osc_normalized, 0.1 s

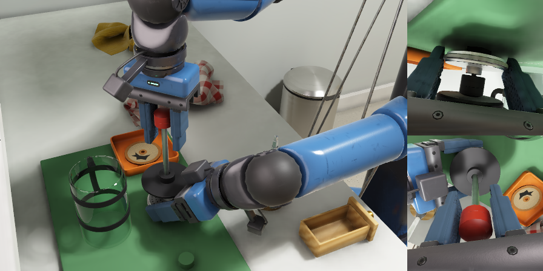R 586 111 161, 0 0 -100, 70 -71 0, 36. L 586 114 31, 45 -65 -61, 82 57 0, 70. Base. Camera 746 624 579, -31 -72 -62, -92 39 1

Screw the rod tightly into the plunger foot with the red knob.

[0.003, -0.003, -0.007, 0.000, 0.000, 0.000, 0.23, 0.000, 0.000, 0.000, 0.000, 0.000, 0.000, -0.37, 0.000, 0.000, 0.000]
